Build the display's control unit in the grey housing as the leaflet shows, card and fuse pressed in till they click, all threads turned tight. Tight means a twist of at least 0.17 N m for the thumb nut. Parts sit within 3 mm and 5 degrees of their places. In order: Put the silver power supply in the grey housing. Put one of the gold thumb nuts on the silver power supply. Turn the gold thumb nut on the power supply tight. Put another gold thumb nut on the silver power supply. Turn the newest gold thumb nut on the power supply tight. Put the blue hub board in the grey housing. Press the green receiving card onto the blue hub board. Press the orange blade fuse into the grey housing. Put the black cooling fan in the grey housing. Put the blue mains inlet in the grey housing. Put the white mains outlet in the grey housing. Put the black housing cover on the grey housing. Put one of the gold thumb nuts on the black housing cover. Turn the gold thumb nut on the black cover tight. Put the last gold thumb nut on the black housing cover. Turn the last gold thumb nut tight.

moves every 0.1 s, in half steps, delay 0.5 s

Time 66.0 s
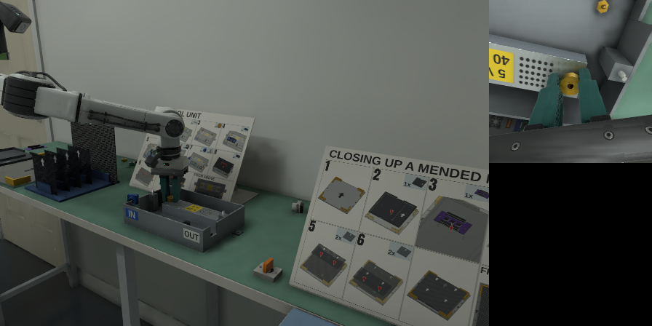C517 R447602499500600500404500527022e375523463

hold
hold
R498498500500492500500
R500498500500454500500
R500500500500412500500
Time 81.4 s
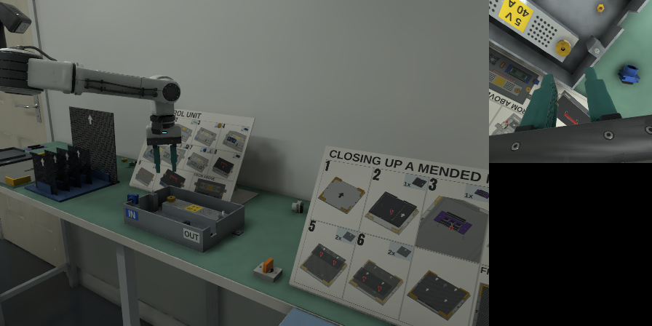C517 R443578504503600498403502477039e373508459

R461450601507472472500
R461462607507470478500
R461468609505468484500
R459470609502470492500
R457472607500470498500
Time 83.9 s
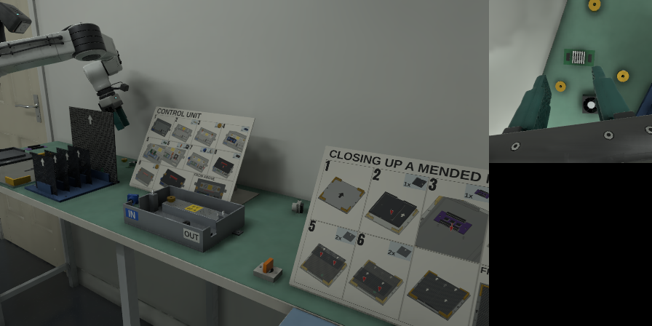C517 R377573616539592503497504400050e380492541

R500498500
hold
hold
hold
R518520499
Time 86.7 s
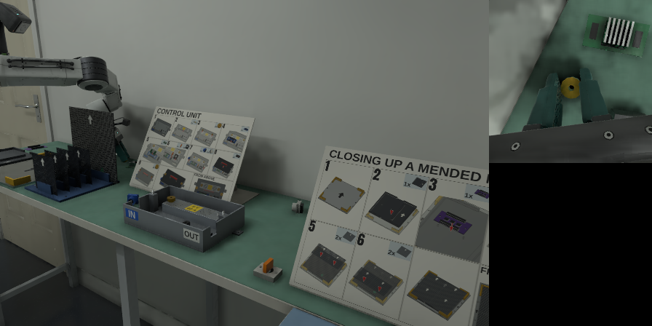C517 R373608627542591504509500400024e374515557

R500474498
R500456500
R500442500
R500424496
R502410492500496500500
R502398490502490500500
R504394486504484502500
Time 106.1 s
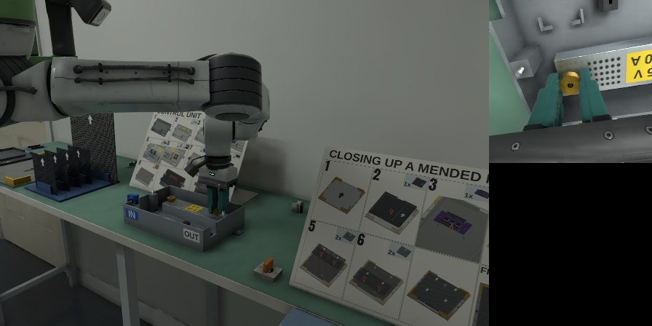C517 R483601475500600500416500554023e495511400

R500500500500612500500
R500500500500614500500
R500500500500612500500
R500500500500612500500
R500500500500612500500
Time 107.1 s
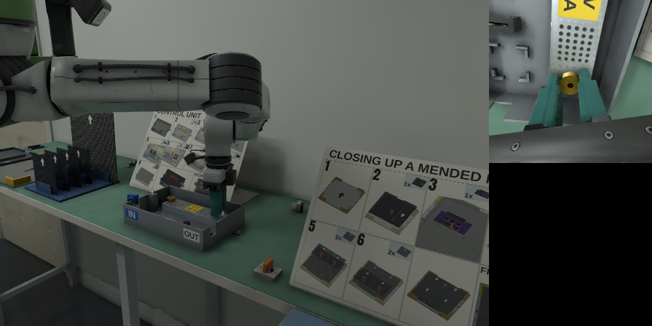C517 R483601475499600500538500592022e495511400

R500500500498610500500
R500500500500610500500
R500500500500612498500
R502500500498612498500
R502500500500612500500
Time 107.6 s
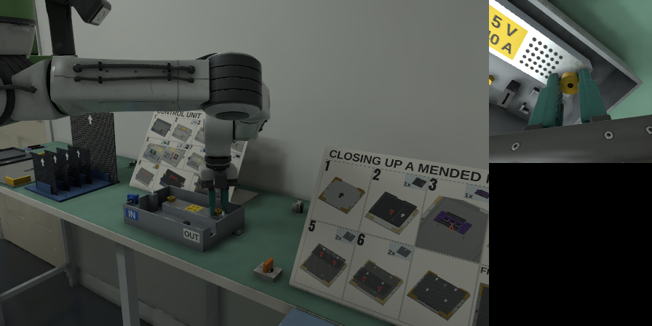C517 R483601475499600500599501513022e495511400

R502500500500612500500
R502500500498612500500
R502500500498612500500
R502500500498604500500
R502500500498566498500
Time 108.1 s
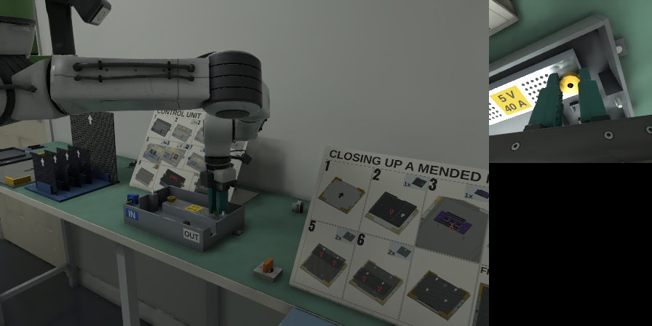C517 R483601475500600500561500421022e495510400

R502500500498524500510
R502500500498504500509
hold
hold
R498500498500498500500
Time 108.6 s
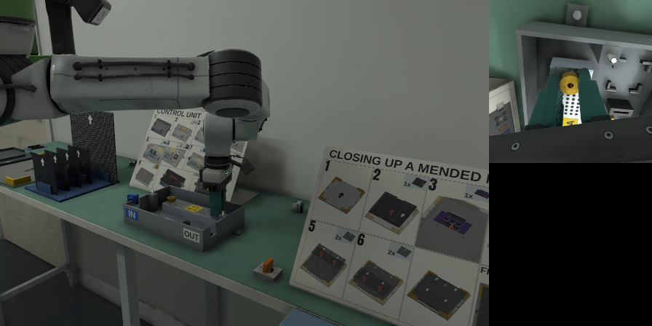C517 R483601475499600500464500407022e495509400

R498500498
hold
hold
R500498500500454500500
R498498500500406500500
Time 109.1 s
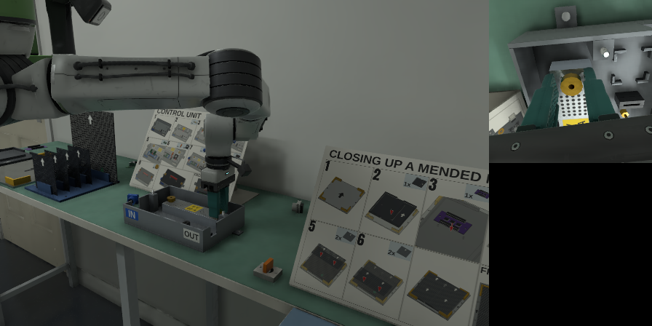C517 R484601475500600500454500411032e495509401

R498498500500390500500
R500498500500388500500
R500500500500388500500
R500500500500388500500
R500500500500388500500
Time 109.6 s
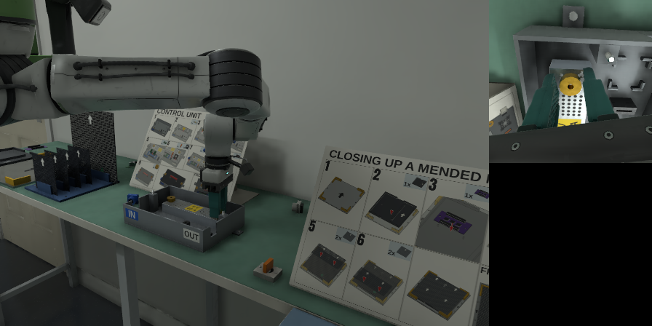C517 R484601475500600500476500403031e495509401

R500498500500388500500
R500498500500390502500
R500500500500390502500
R500500500502388500500
R498500500502388500500
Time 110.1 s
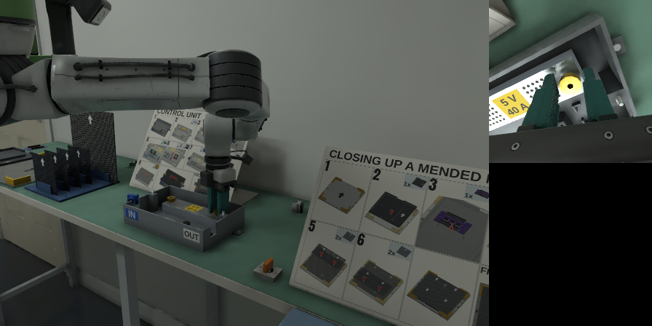C517 R483601475500600499572500431031e495510401

R498498500500388500500
R500500500500388500500
R500500500500388500500
R500500500500390500500
R500498500500390500500
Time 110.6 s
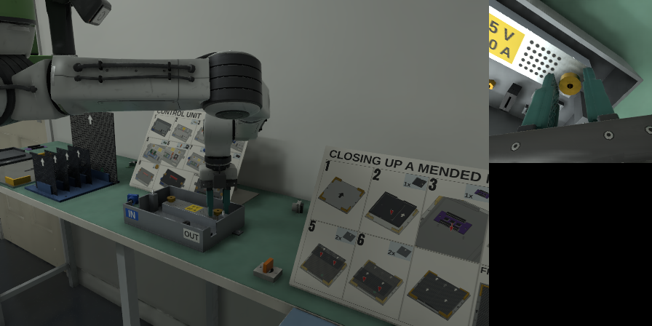C517 R483601475500600500596500528031e495510400

R500498500500388502500
R500498500500388502500
R500500500500388500500
R500500500500388500500
R500500500500396500500
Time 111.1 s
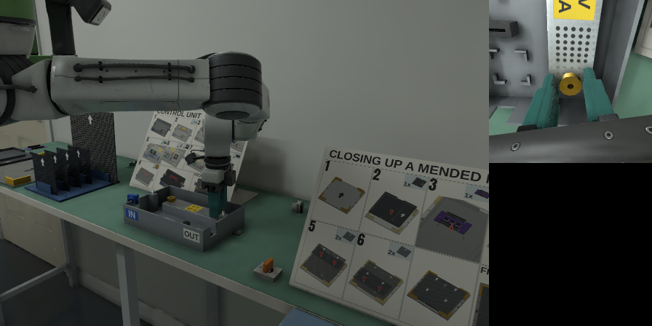C517 R483601475500600500524500597031e495511400

R500498500500436500500
R500498500500476500500
hold
R500500498500500500469
hold
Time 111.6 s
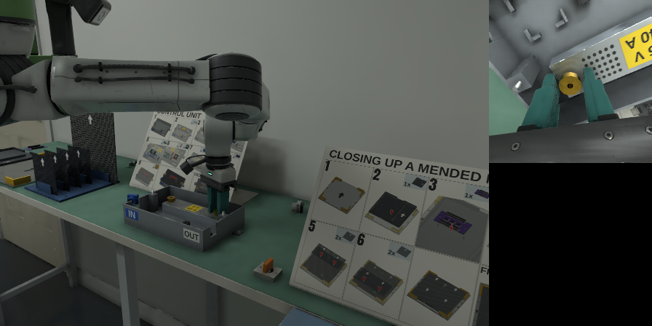C517 R483601475499600500428500569031e495511400

hold
hold
hold
hold
hold
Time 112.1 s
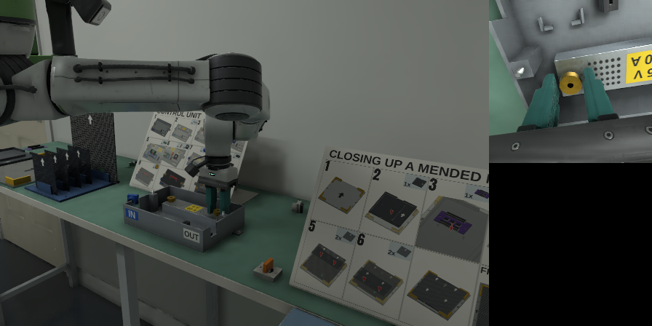C517 R483601475499600500416500554031e495511400

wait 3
R500500500500508500500
R500500500500548500500
R500500500500588498500
R500500500500608498500
R500500500500612500500
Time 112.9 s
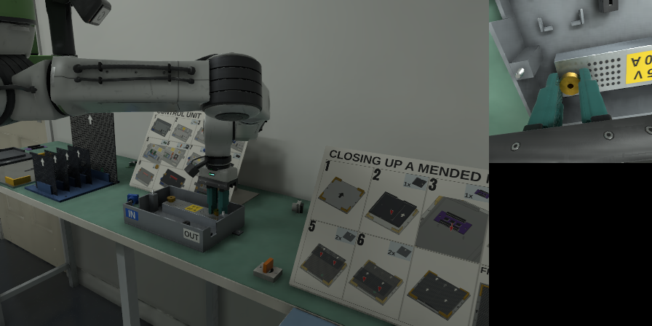C517 R483601475499600500416500554023e495511400

R500500500500612500500
R500500500500610500500
R500500500500610500500
R500500500500612500500
R500500500500612500500
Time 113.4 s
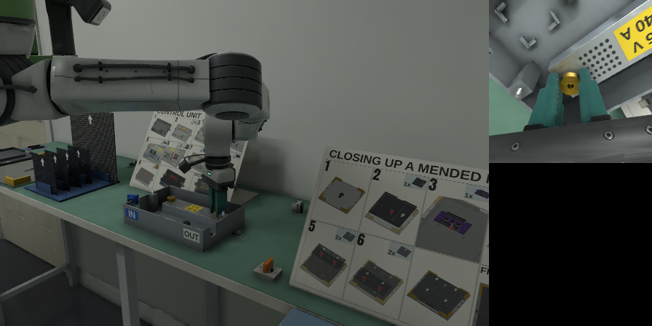C517 R483601475500600500457500590023e495511400

R500500500500612500500
R500500500500612500500e500506500
R500500500498612500500
R500500500500612500500
R500500500500612500500
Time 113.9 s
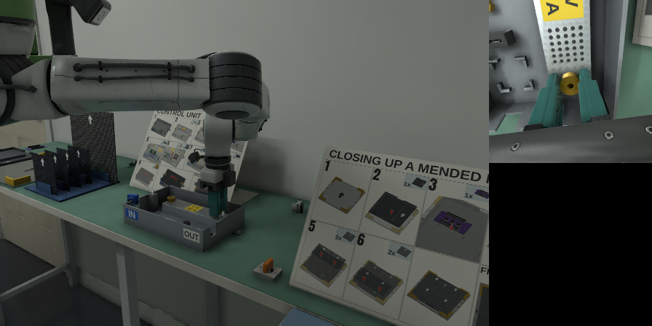C517 R483601475500600500556500583023e495510400

R500500500500612500500
R500500500500612500500
R500500500500612500500
R500500500500610500500
R500500500498610500500
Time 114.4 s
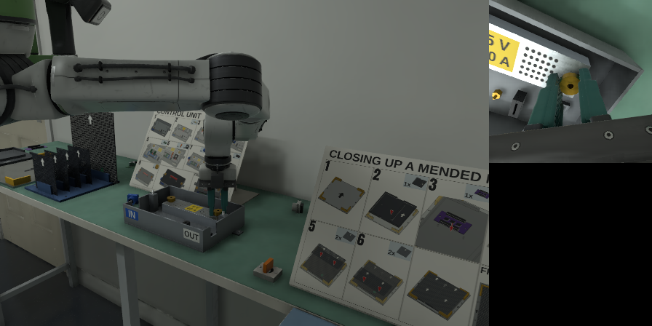C517 R483601475500600500600500492023e495511400

R500500500498612500500
R500500500498612500500
R500500500498604500500
R500500500498566500500
R500500500500524500510
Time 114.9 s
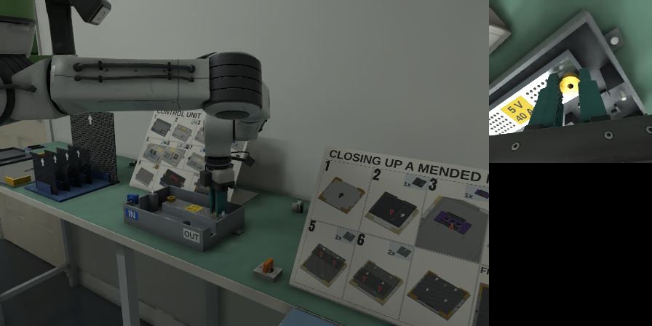C517 R483601475500600500544500410023e495510400

R500500500500504500509
hold
hold
hold
hold
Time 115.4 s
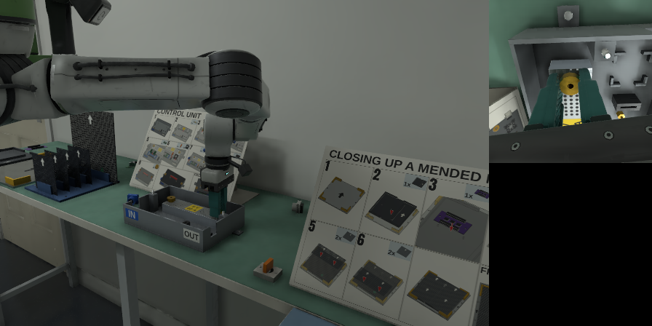C517 R483601475500600500456500410023e495510400

R498500500500492500500
R498500500500454500500
R500498500500412500500
R500498500500392500500
R500500500500388500500
